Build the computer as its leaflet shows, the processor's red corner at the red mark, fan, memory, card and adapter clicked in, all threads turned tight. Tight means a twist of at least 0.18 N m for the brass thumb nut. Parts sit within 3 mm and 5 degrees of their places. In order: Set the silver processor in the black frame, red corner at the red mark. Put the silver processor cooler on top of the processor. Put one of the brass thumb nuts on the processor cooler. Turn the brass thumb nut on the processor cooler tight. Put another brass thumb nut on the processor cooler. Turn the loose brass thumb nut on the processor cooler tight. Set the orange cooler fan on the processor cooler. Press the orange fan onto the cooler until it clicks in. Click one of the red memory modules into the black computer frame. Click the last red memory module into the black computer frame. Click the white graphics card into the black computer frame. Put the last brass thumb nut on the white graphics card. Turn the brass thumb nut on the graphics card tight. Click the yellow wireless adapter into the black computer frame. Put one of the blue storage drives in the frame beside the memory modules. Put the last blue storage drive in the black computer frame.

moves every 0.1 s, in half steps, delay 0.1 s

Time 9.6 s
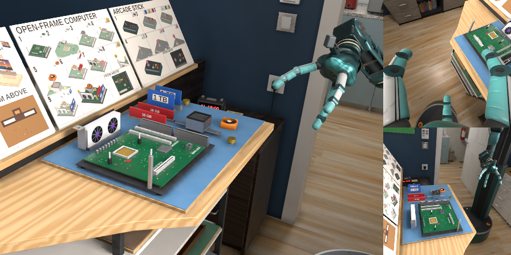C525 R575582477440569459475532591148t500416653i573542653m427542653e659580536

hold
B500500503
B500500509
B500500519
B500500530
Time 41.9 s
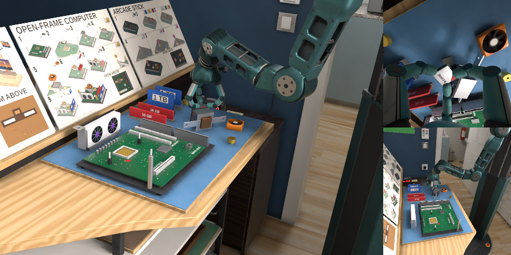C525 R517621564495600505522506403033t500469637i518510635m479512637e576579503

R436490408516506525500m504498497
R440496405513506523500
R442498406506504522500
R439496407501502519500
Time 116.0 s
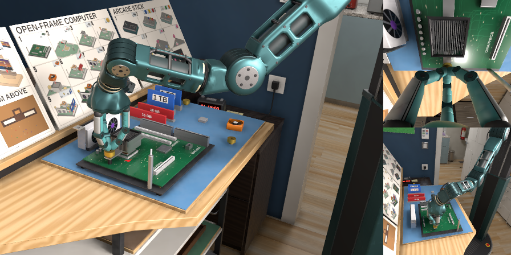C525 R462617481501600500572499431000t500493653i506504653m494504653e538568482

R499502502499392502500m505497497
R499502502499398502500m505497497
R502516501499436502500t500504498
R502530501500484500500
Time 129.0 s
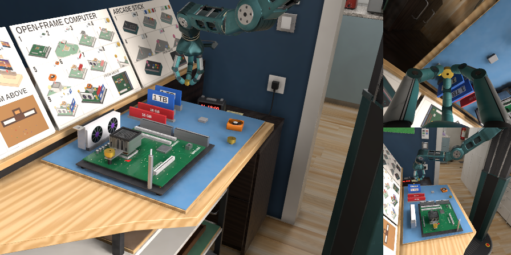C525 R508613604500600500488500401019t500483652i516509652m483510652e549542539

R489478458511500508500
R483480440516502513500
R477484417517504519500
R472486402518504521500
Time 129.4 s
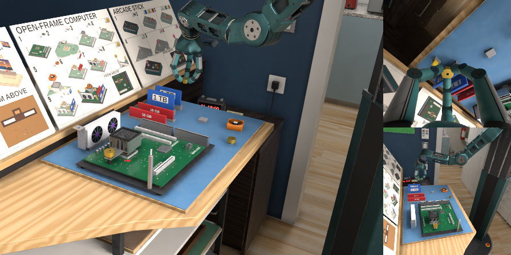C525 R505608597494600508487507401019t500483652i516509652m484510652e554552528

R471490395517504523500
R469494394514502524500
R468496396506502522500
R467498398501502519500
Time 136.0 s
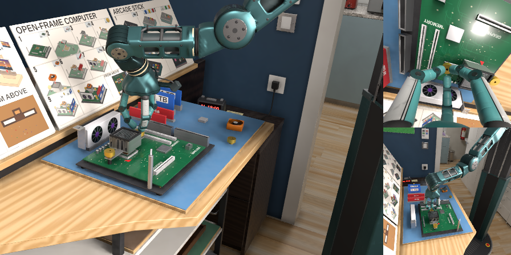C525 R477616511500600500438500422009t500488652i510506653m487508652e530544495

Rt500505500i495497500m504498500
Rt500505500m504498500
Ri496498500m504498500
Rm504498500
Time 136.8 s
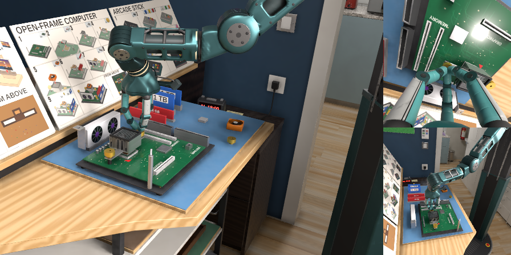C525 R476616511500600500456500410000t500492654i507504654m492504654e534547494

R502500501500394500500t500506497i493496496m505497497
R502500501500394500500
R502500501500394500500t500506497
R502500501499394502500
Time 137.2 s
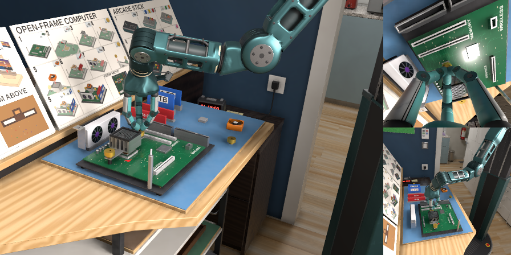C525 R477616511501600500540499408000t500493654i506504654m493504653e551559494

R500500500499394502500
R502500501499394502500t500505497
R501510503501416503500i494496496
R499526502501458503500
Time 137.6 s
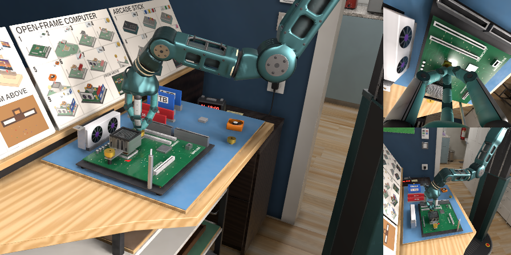C525 R477616511500600500592500462000t500493653i506504654m493504653e559562497

R500532500500512500500
R503528499499562497500t500507496i491495495m508496495
R503528499497594496500t500513493i483490490m515491491
R501528498497610496500t500518489i478487484m520488485
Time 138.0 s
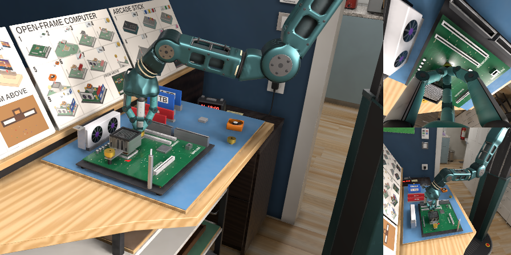C525 R476617511498600501584502446000t500493653i506504652m493504652e556561495

R501528498497614496500t500518490
R501528498499616497500t500519490i477487485m519489486
R500528496499618497500t500518490
R500526496500616496500
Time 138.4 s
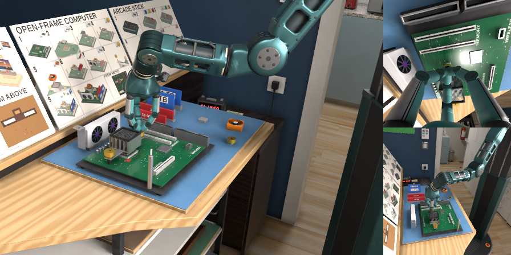C525 R477617511498600500518500402000t500494652i506503652m494504652e544554493

R500528496497616496500
R499528497499616497500
R499520497499598497500
R497504496499556497500
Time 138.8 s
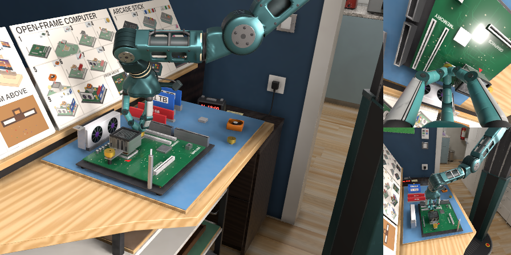C525 R477617511499600500441500420000t500494652i506503652m494504652e528541495

R498494499
R498492499
Ri478487484
hold
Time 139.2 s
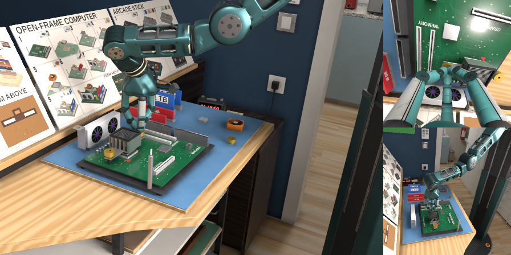C525 R476617511500600499429500429000t500494653i506503653m494504652e528542496

hold
hold
hold
R497502501t500517491i479488486m518490488
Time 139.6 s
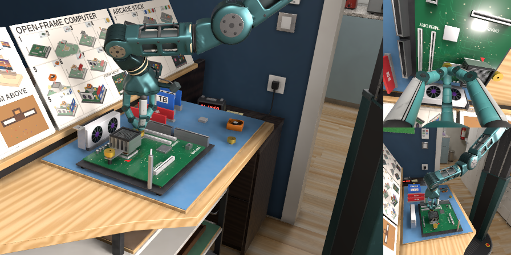C525 R477616511500600500429500429000t500494653i506503653m494504652e528541496

Rt500510495i488493492m509495494
R502500501t500504498i495497497m502499499
Rm502499498
Rt500504497i495497497
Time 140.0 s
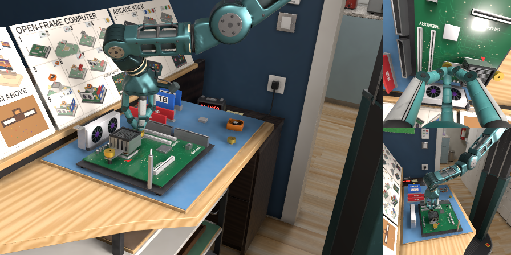C525 R476616511500600500429500430000t500493653i506504653m493504652e528541496

R500502500500498500500
R498502499500464500500
R498500499500420500500t500504498i495497497m504498498
R501500498500394500500
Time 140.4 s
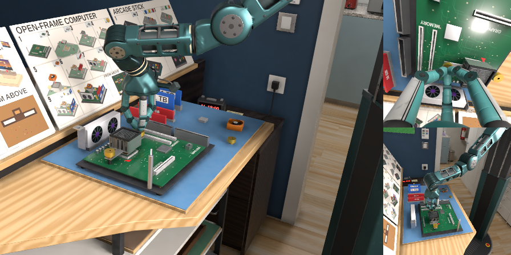C525 R476616511500600500436500423000t500493653i506504653m492504652e529543495

R504500500502388501500
R503500499502386501500
R502500501500386500500
R499500502500386500500i496497497
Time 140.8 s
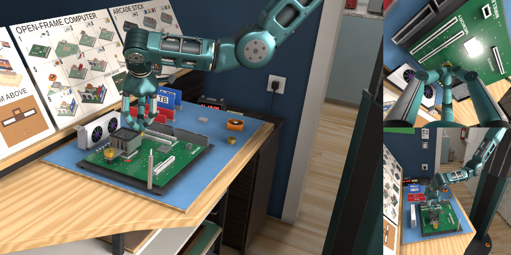C525 R476616511500600500511500401000t500492653i506504653m492504652e544555493

R501502503499388502500
R502500501499390502500
R502500501499392502500
R499512502501424503500t500503498
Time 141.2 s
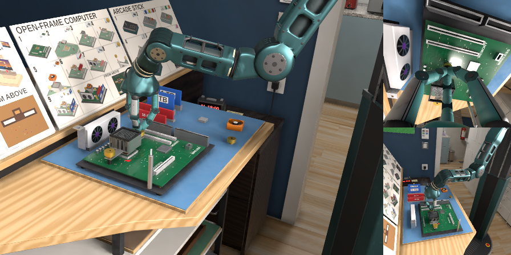C525 R477616511501600500581499441000t500492653i507504653m492504652e556561495

R499530502499468502500
R501530498498522499500
R503528499499570497500t500507496i491495495m509495495
R503528499497600496500t500513493i483490490m516491490
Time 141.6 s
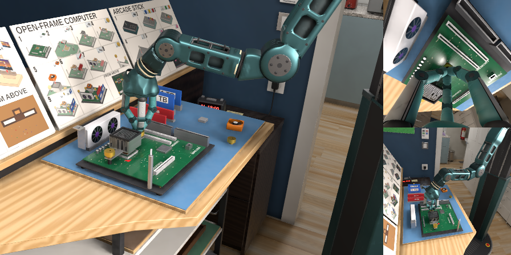C525 R476617511498600500593502465000t500493652i507504652m493504652e558562497

R502528496497612496500t500517491i479488486m520488487
R502528496499616497500t500517491
R502528496499616497500i479488486
R500526496499616497500t500517491i478488486
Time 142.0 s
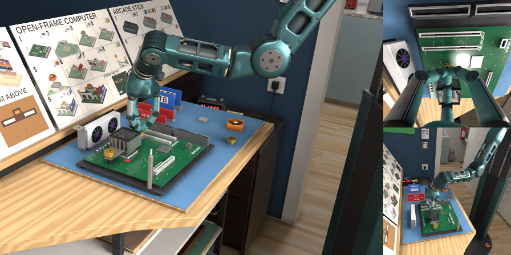C525 R476617512499600500544501410000t500494651i506503651m494503651e550558494

R498528495497616496500
R497528496497614496500
R497528496499610497500t500518491i478487486
R497520496499590497500
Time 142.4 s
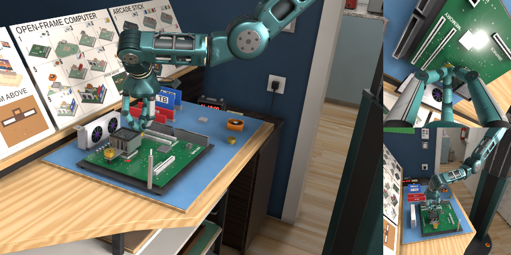C525 R477617512499600500455500411000t500494651i506503652m494504651e530544495

R497504496499550497500
R497494496499518497500
R497494496m519489486
R503494499500502500500i478487484
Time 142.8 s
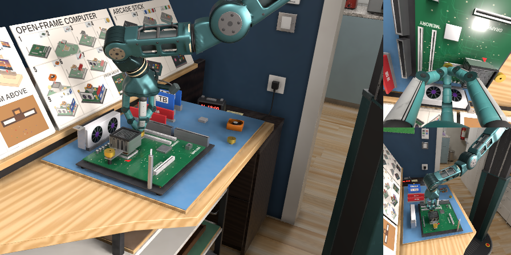C525 R476617511500600500429500429000t500494653i506503653m494504652e527541496

hold
hold
R500502500500454500500
R497504501500408500500
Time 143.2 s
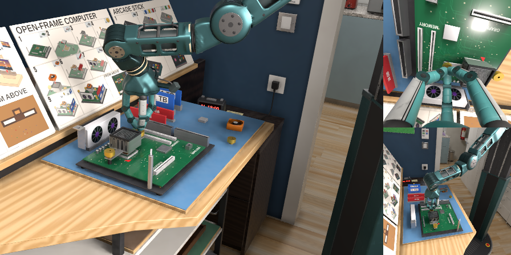C525 R477616511500600500429500430000t500494653i506503653m494504652e527541496

R500502500500388500500
R503498499502388501500t500516491i481489487m516491489
R503498499502388501500t500508495i489494493m508495495
R503500499502388501500t500504498i495497497m503499498
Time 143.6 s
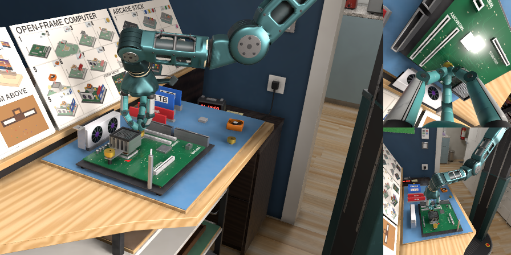C525 R476616511500600500505500400000t500494653i506503653m494504652e545555493

R502502501500386500500
R500502500499386502500t500504498i495497497
R499500502499390502500t500504497
R501502503499396502500
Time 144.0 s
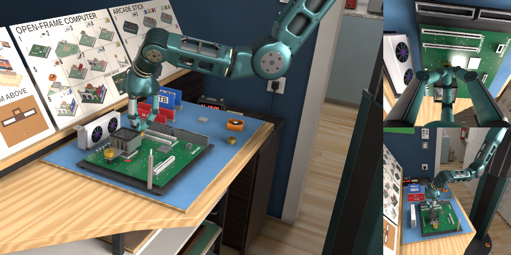C525 R476616511501600500570499429000t500493653i507504653m492504652e554560495

R501516503499432502500i495497497
R500530500499478502500
R501530498500534500500t500504498
R503528499499578497500t500509496i489494494m510494495
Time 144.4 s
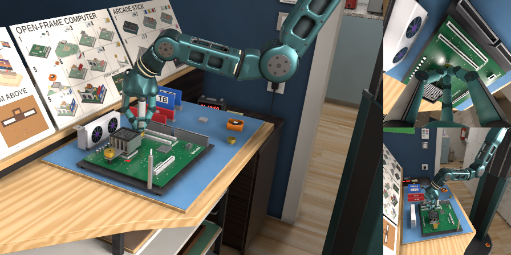C525 R476617511498600500595502468000t500493652i506504652m493504652e558562497

R501528498497602496500t500515492i482489488m517490489
R502528496497612496500t500518490i478488485m520489486
R502528496497616496500
R502528496499616497500
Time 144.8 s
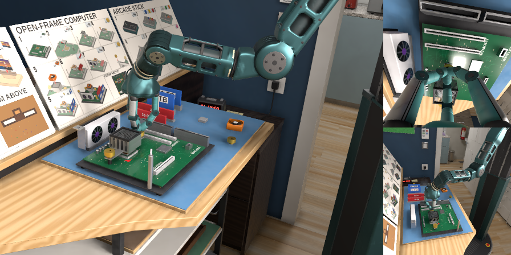C525 R476617512499600500558501419000t500494652i506503652m494504652e552559494

R500528496499616497500t500517491
R500528496499616497500
R500528496497614496500t500518491i478487486
R499528493497608496500
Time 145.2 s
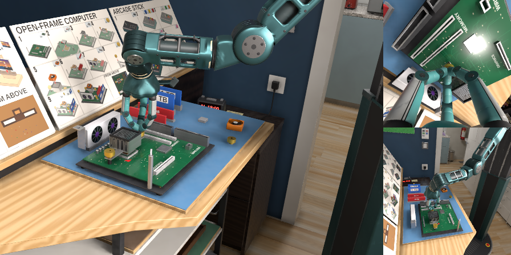C525 R476617512498600500479500402000t500494652i506503652m494504651e538550493

R499518493499582497500
R499502493499542497500
R499494493499514497500
R500494496i478487484
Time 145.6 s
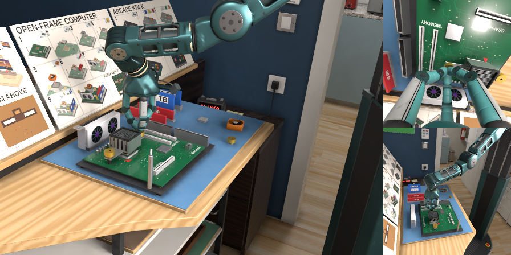C525 R476617512499600500430500429000t500494653i505503653m494504652e527540496

hold
hold
hold
hold
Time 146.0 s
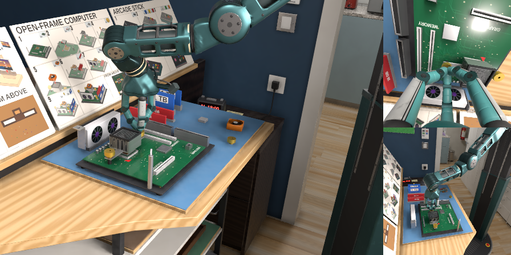C525 R476616511500600500429500430000t500494653i506503653m494504652e527541496

R497502501500454500500
R498502499500408500500
R504500497500388500500t500516491i481489487m516491489
R503498499500388500500t500508495i489494493m508496495
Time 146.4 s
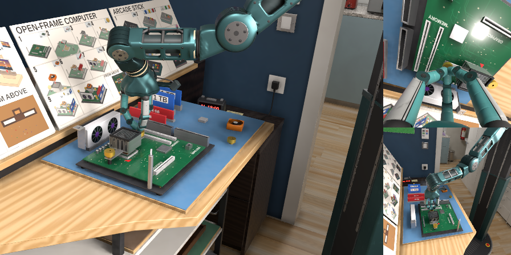C525 R476616511500600500464500407000t500494653i506503653m494504652e537550493

R504500500502388501500t500504498i495497497m502499499
R502502501502386501500
R500502500500386500500t500504497i495497497
R499502502500388500500t500504497
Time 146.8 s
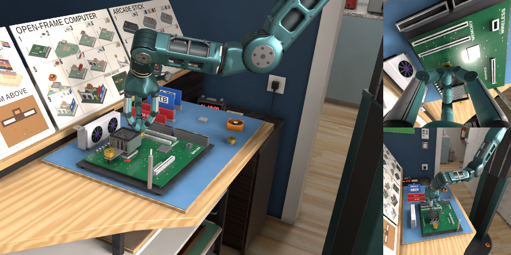C525 R476616511501600500545500411000t500493653i507504653m492504652e551559494

R502500501499390502500
R502502501499396502500i495497497
R501516503499432502500
R499532502499478502500m504498498
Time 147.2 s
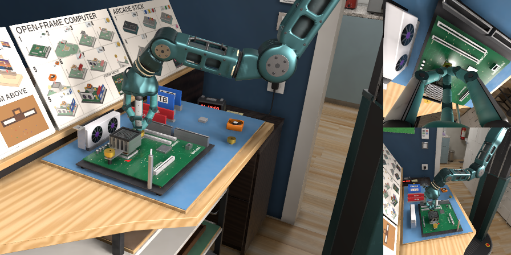C525 R477616511501600500592500460000t500492653i506504653m492504652e558562496

R501530498498534499500t500504498
R503528499499576497500t500509496i489494494m510494495
R501528498497602496500t500515492i482489488m517490489
R501528498497612496500t500518490i478488485m520489486
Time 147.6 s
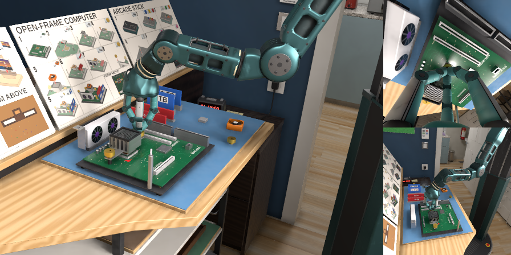C525 R476617511499600501585502448000t500493652i506504652m493504652e557561496

R502528496499616497500
R502528496499616497500
R500528496499616497500
R498528495499616497500t500517491
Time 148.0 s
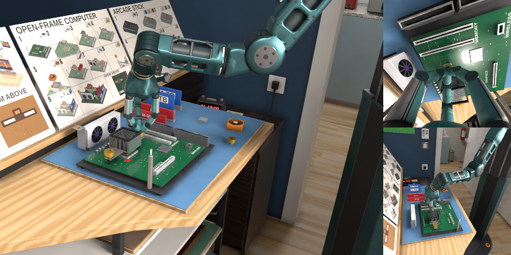C525 R476617512498600500520500402000t500494652i506503652m494504651e546556493

R498528495499612497500t500518491i478487486
R497528496497606496500
R497520496499584497500
R496504495498546499500i478487485
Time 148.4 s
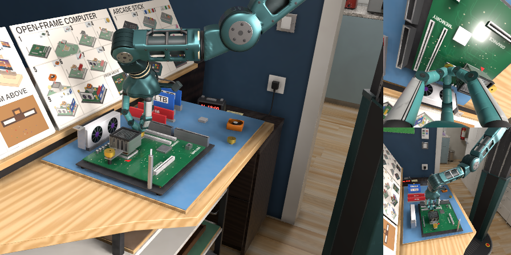C525 R477617512499600500444500417000t500494652i506503652m494504652e529543495

R496494495
hold
hold
R506496501
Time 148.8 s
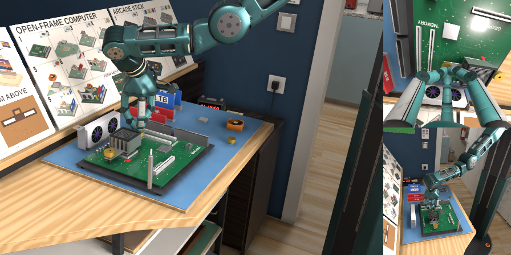C525 R476617511500600500429500430000t500494653i506503653m494504652e527541496

hold
R501500503500480500500
R497502501500436500500
R498502499500402500500
